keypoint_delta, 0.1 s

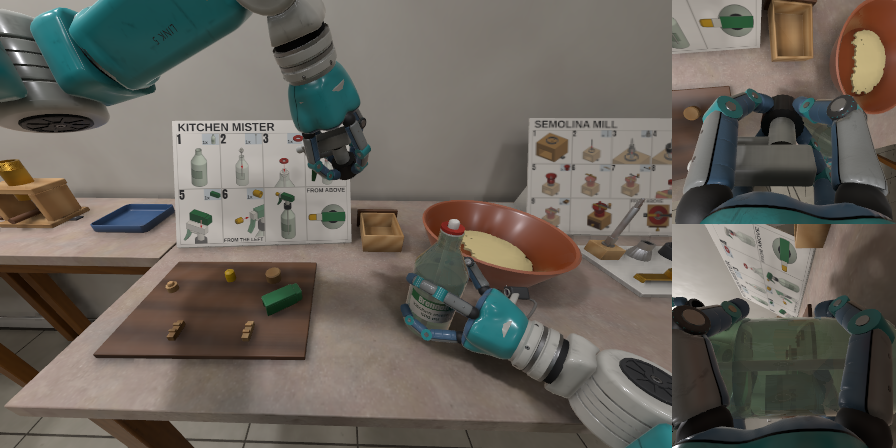R 133 261 250, -69 2 72, -51 70 -50, 76, tips 0 -47 121, 43 0 122, 0 43 122, -43 0 121. L 13 94 334, 31 87 37, 65 -48 59, 28, tips 0 20 122, 21 0 122, 0 -22 122, -20 0 123. Base. Head 26 31. Camera 330, 0 52 86, 100 0 0

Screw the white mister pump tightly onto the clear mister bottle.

R500500500493510493508490507t500539488i449500474m500450475r551500475 L562477497486521470503501485t500469477i458500463m500542465r543500462 B500500500 E499500
